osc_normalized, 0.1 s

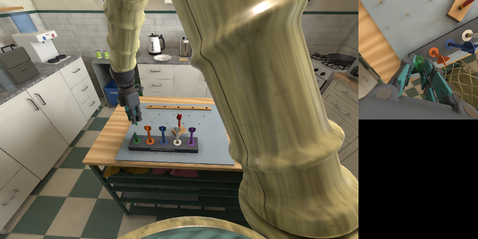R 706 -40 181, 0 0 -100, -94 -34 0, 23. Base. Head -23 41. Camera 128 -32 635, 70 -29 -66, -38 -92 0

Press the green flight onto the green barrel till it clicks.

[-0.035, 0.029, 0.008, 0.000, 0.000, 0.000, 0.99, 0.000, 0.000, 0.000, 0.000, 0.000]
